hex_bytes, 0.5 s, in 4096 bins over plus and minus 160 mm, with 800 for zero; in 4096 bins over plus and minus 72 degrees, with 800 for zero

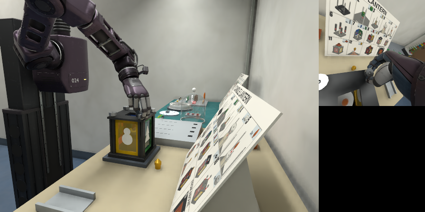R -53 153 608, 4 100 4, 51 2 -86, 19, tips 9 22 104, 20 53 105, 6 54 105, -8 36 47, -19 35 42. Base. Camera 287, 0 20 98, 100 -2 0

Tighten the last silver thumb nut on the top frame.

7FB7F17FF7FB800228A8881B7CE80880183D80E8018348018067FA82080A7E681B800800800
